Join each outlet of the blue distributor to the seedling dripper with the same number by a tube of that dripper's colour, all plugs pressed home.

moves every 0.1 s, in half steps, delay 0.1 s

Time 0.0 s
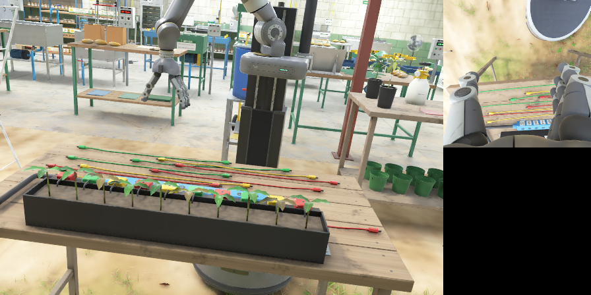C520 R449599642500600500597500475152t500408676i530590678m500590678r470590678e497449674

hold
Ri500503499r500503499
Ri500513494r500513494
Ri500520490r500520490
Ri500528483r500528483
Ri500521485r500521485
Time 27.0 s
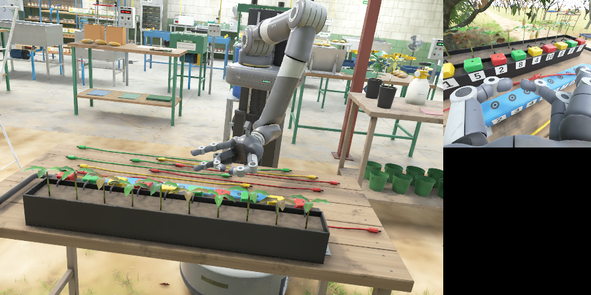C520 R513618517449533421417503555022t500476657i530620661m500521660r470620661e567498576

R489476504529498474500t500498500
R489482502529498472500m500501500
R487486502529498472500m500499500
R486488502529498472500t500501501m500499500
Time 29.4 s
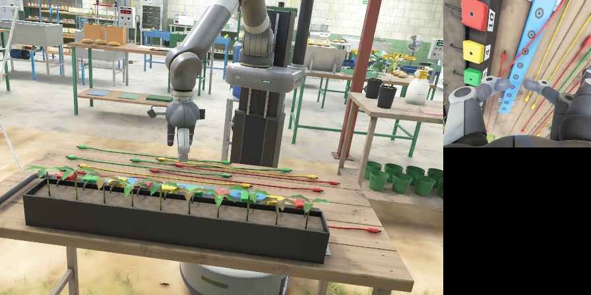C520 R478613517504600495492505600024t500475658i530624657m500522660r470624657e520482583

R480508499509536497500
R484510497509536497500
R488512498509536497500
R488514498509536497500
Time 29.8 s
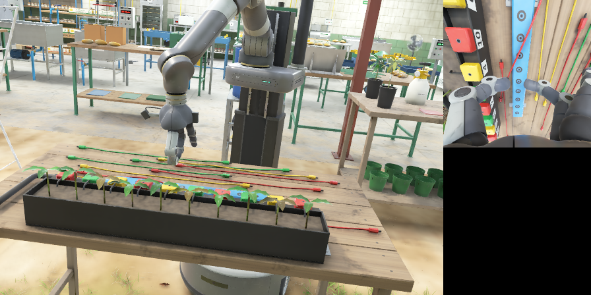C520 R475615516506600501520498598024t500475658i530624657m500522660r470624657e520488579

R488518500509534497500
R490528498509534497500
R492538499506530499500
R496546499502516498500
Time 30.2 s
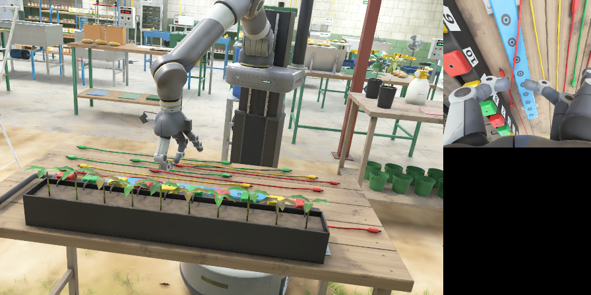C520 R473621516508600505544491589024t500475658i530624657m500522660r470624657e520497576

R498540502500506500500
R498524502
hold
hold
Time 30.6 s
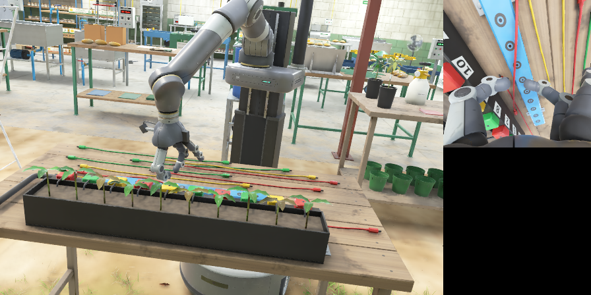C520 R472627516509599505546491588024t500475658i530624657m500522660r470624657e519501574

hold
R500518500
R500532500
R500534502
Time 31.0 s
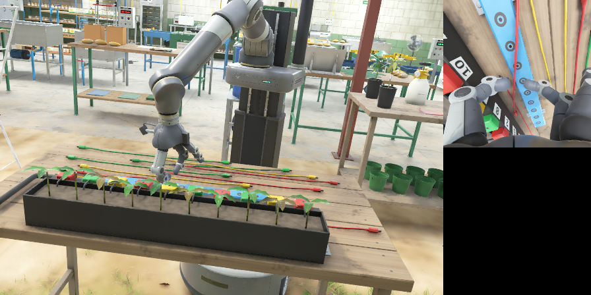C520 R472630516509599505546491588024t500475658i530624657m500522660r470624657e518503574

R500526500
R500524500
R500520500
R500512500
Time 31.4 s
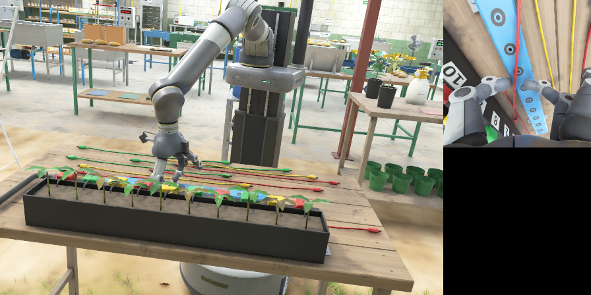C520 R472636516508599505546491588024t500475658i530624657m500522660r470624657e517507573

R502504500
hold
R500500500
hold
hold
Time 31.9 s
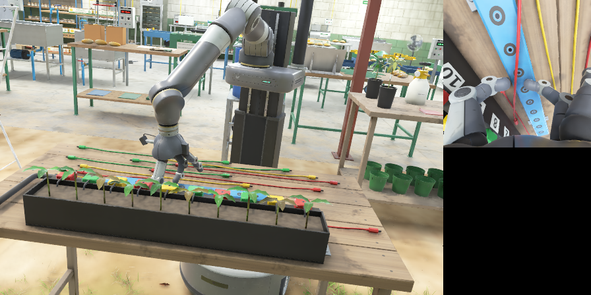C520 R472636516508600505546491588024t500475658i530624657m500522660r470624657e517507573

R501500504t500504500m500496500
R503500507t500505500m500495500
R503498505m500495500
Rt500504500m500495500
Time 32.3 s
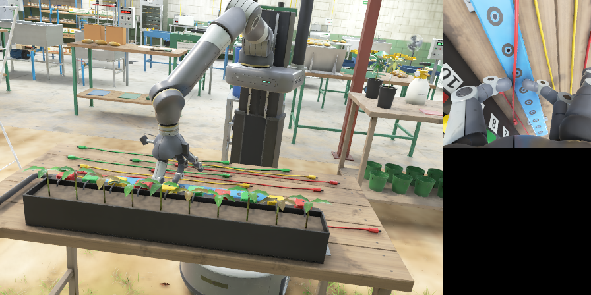C520 R473636517509600505546492588016t500479658i530624657m500518660r470624657e518506573

R500496500t500503500m500495500
R500490500t500503500m500495500
R500468502t500504500m500495500
R501446504t500504499m500495500
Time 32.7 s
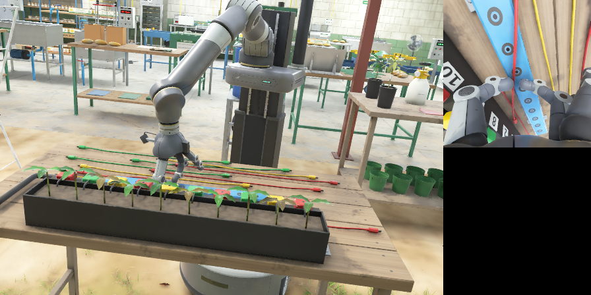C520 R473633517508600505546492588007t500482658i530624657m500513660r470624657e518504573

R501424506500498498500t500505499m500495500
R501412508499494496500t500505500m500495500e498438524
R499406508499488494500t500504500m500497500e493436529
R500406510499484492500t500504500
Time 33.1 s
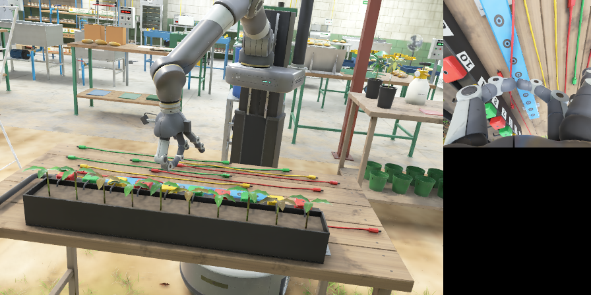C520 R473615519510599504542492591000t500487658i530624657m500508660r470624657e519491578

R508412522498480489500t500500499
R518420538498480487500t500501499i500497503m500496498r500497503
R528440560498480487500i500494505r500494505
R540466576500478488500t500502499i500493506m500496498r500493506
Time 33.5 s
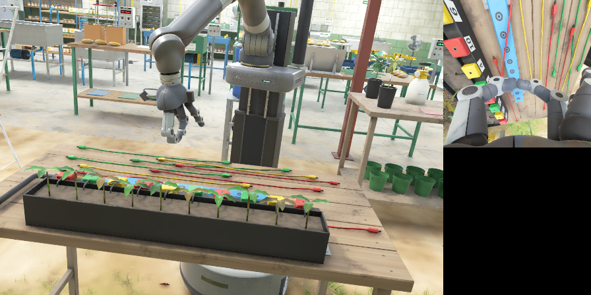C520 R477598527518598504527491596000t500487658i530622659m500507660r470622659e519476587

R551498582500478488500i500492506r500492506
R554522576500480488500i500493505r500493505
R551548557501484492500i500494504r500494504
R545568536503490494500i500496503r500496503
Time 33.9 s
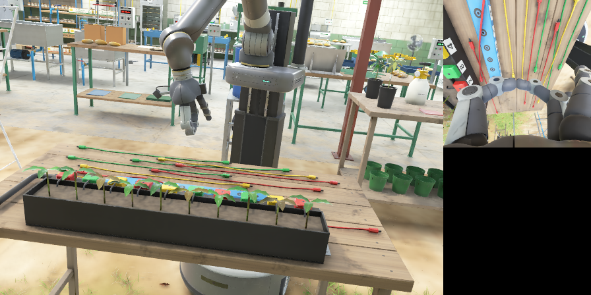C520 R488601543524597506512491599000t500487658i530613666m500507660r470613666e520468593

R542582513
R536586500
R533586498e493544470
R531582497
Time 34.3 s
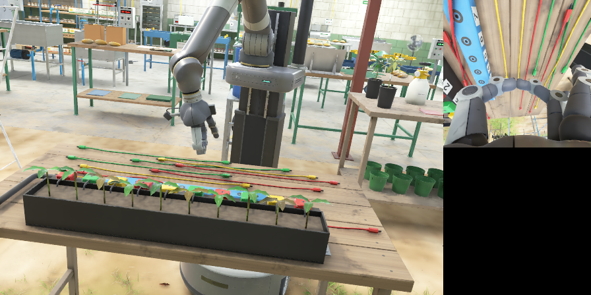C520 R497620544526596508510489599000t500487658i530611668m500507660r470611668e519477587

R525568496t500501499m500497498
R519556497
R514550498
R513548498
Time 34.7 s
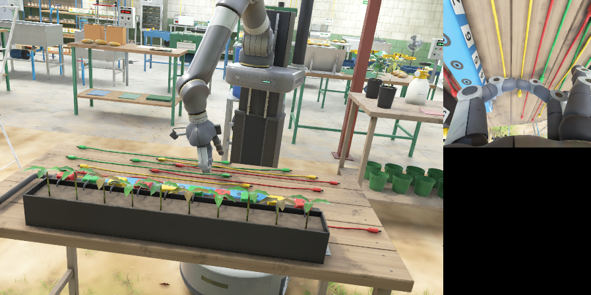C520 R501634544525596508510489599000t500487658i530611668m500507660r470611668e519485582

R513544498
R510538500m500498499
R506524501
R502510500
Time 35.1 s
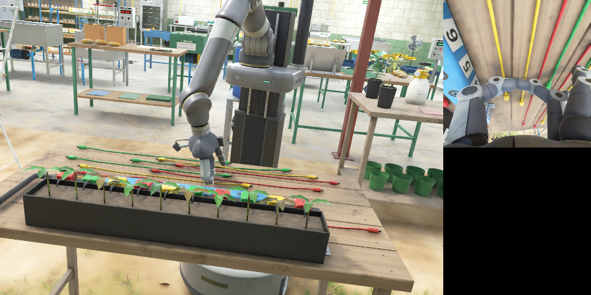C520 R503642544525596508510489599000t500487658i530611668m500507660r470611668e518491579

hold
Rt500501499
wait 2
R500474500t500500499i500501499m500500499r500501499
R498446500500502502500t500495500i500506495m500507500r500506495
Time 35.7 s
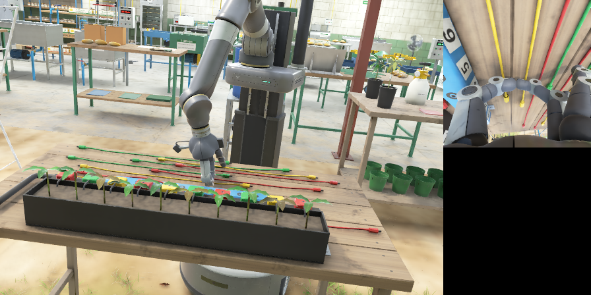C520 R504642544525596508510489599000t500487658i530611668m500507660r470611668e519489579

R493422495499508504500t500489501i500512491m500514500r500512491
R484414487501514508500t500488500i500512491m500515500r500512491
R461430469502520511500t500492500i500508493r500508493
R439456451502524511500i500503497r500503497
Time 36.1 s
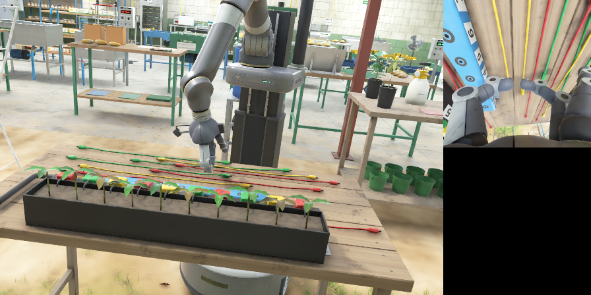C520 R501625541521598506518490598020t500477658i530623659m500520660r470623659e525479584

R425482439502522511500
R422498436502520511500m500500501e486544475
R421502438502520511500m500499500e482554473
R423504440502520511500e482558475
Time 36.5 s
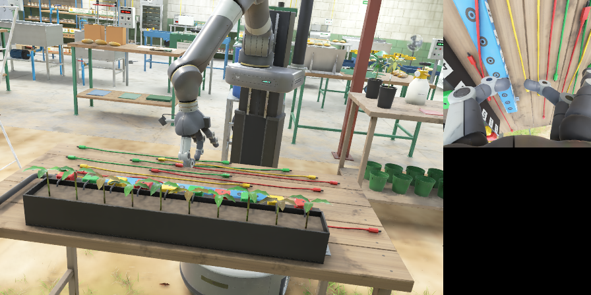C520 R484621528514599505535490593025t500475657i530624657m500523660r470624657e522488579

R436512448502516511500e482558477
R452522461501512508500
R471534477t500501500
R488544490500502502500
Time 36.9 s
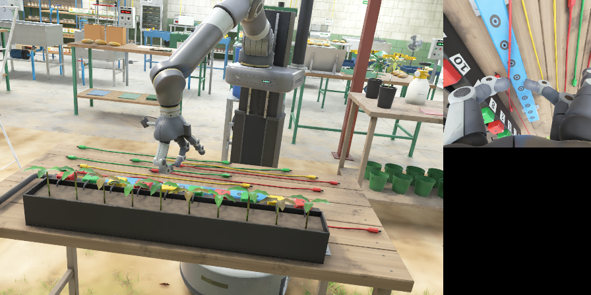C520 R471624518509599506546491588025t500475658i530624657m500522660r470624657e518500575

R498546498
R502540500
R500530500
R500524500
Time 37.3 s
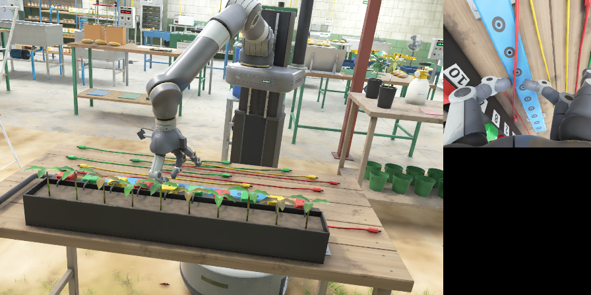C520 R471634517509599506546491588024t500475658i530624657m500522660r470624657e517506573

R500516502
hold
hold
hold
